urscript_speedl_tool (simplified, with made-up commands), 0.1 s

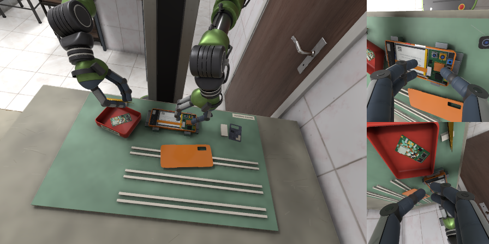R -133 435 365, 62 77 -12, 32 -11 94, 8, tips 0 -13 145, 12 12 147, -12 12 147. L 74 491 358, -37 93 3, 92 38 -8, 41, tips 0 32 146, 12 -27 147, -12 -27 147. Base. Camera 1388, 10 82 57, 99 -13 0

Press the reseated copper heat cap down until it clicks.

right: speedl(in_tool([-0.001, -0.003, 0.002, 0.00, 0.00, 0.00]), a=5)
right: rq_move(239)
right: set_thumb([0.000, 0.000, 0.000])
right: set_index([0.000, 0.000, 0.000])
right: set_middle([0.000, 0.000, 0.000])
left: speedl(in_tool([-0.005, -0.007, -0.058, 0.00, 0.00, 0.00]), a=5)
left: rq_move(121)
left: set_thumb([0.000, 0.000, 0.000])
left: set_index([0.000, 0.000, 0.000])
left: set_middle([0.000, 0.000, 0.000])
set_base([0.000, 0.001, 0.01])
